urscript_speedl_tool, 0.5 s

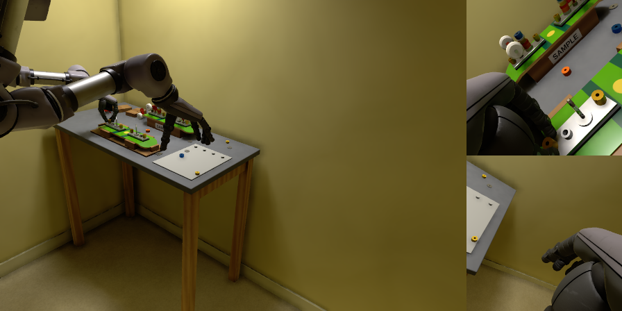R -106 343 787, 0 100 0, 77 0 64, 96, tips 15 -12 123, 26 105 124, 5 106 125, -16 106 122, -40 102 103. L -510 500 1342, 0 100 -1, -73 0 -68, 9, tips 15 -33 124, 21 -58 126, 5 -57 125, -12 -41 57, -27 -38 53. Base. Camera 1348, 4 43 90, 100 -8 0

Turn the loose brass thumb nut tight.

speedl(in_tool([0.000, 0.000, 0.000, 0.00, 0.00, 0.00]), a=5) # right
rq_move(0) # right
set_thumb([0.000, 0.000, 0.000]) # right
set_index([0.000, 0.000, 0.000]) # right
set_middle([0.000, 0.000, 0.000]) # right
set_ring([0.000, 0.000, 0.000]) # right
set_little([0.000, 0.000, 0.000]) # right
speedl(in_tool([-0.001, -0.004, -0.002, -0.01, 0.00, -2.00]), a=5) # left
rq_move(214) # left
set_thumb([0.000, 0.004, 0.000]) # left
set_index([0.001, -0.010, 0.000]) # left
set_middle([0.000, -0.010, 0.001]) # left
set_ring([0.000, 0.002, 0.008]) # left
set_little([0.000, 0.002, 0.006]) # left
set_base([0.000, 0.000, 0.000])
